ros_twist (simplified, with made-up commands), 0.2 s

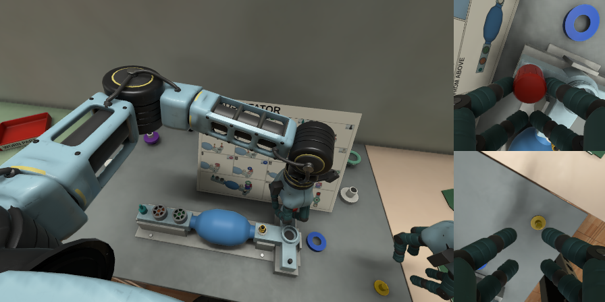R 358 -251 132, 0 0 -100, -72 -69 0, 23, tips 19 -20 131, 19 20 131, -19 20 131, -19 -20 131. L 389 2 92, 0 0 -100, -80 -60 0, 25, tips 18 20 131, 19 -20 131, -19 -8 127, -19 8 127. Base. Camera 122 31 585, 58 27 -77, 42 -91 0

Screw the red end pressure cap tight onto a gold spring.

right_twist: {linear: {x: 0.000, y: 0.000, z: 0.000}, angular: {x: 0.00, y: 0.00, z: 0.00}}
right_gripper: {position: 0.023}
right_thumb: {thumb_x: 0.000, thumb_y: 0.000, thumb_z: 0.000}
right_index: {index_x: 0.000, index_y: 0.000, index_z: 0.000}
right_middle: {middle_x: 0.000, middle_y: 0.000, middle_z: 0.000}
right_ring: {ring_x: 0.000, ring_y: 0.000, ring_z: 0.000}
left_twist: {linear: {x: 0.023, y: 0.010, z: 0.000}, angular: {x: 0.00, y: 0.00, z: -1.26}}
left_gripper: {position: 0.010}
left_thumb: {thumb_x: 0.000, thumb_y: 0.000, thumb_z: 0.000}
left_index: {index_x: 0.000, index_y: 0.000, index_z: 0.000}
left_middle: {middle_x: 0.000, middle_y: 0.000, middle_z: 0.000}
left_ring: {ring_x: 0.000, ring_y: 0.000, ring_z: 0.000}
cmd_vel: {linear: {x: 0.000, y: 0.000}, angular: {z: 0.00}}
